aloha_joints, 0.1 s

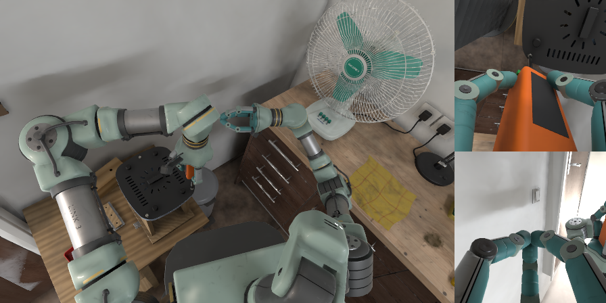R joints 43 36 -25 97 -81 70 48, 538 -92 416, 16 99 -3, -85 15 50, 0, tips 0 -7 147, 6 5 148, -7 4 147. L joints 105 21 -81 116 -112 120 119, 379 42 406, 1 1 -100, 45 89 1, 39, tips 0 29 146, 22 -12 146, -24 -16 146. Torso joints 379. Base. Camera 27 130 1066, 50 -25 -83, -26 -96 13
[1.838, 0.362, -1.405, 2.021, -1.962, 2.096, 2.084, 0.28, 0.000, 0.029, 0.146, 0.022, -0.012, 0.146, -0.024, -0.016, 0.146, 0.751, 0.624, -0.429, 1.690, -1.410, 1.227, 0.838, 0.00, 0.000, -0.007, 0.147, 0.006, 0.005, 0.148, -0.007, 0.004, 0.147, 0.379, 0.000, 0.000, 0.000]

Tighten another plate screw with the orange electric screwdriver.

[1.827, 0.363, -1.414, 2.028, -1.970, 2.091, 2.087, 0.17, 0.000, 0.002, 0.133, -0.009, 0.005, 0.125, 0.008, 0.005, 0.125, 0.753, 0.623, -0.430, 1.688, -1.411, 1.227, 0.838, 0.00, 0.000, -0.004, 0.145, -0.001, 0.002, 0.145, -0.002, 0.002, 0.144, 0.378, 0.000, 0.000, 0.000]
